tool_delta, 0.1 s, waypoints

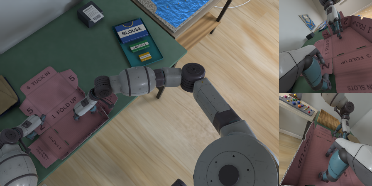R -126 1487 496, -1 100 -1, -88 -1 -47, 44, tips 22 13 153, 22 100 155, 8 54 93. L -360 1501 420, 5 99 11, -44 12 -89, 24, tips 23 -26 135, 26 -87 135, 8 -54 93. Base. Camera 1509, 11 91 39, 99 -11 0

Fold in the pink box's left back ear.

R500499520501500500499t499505500i500507500m500500500 L502491486509501500484t501494496i500500500m500500500 B500500501
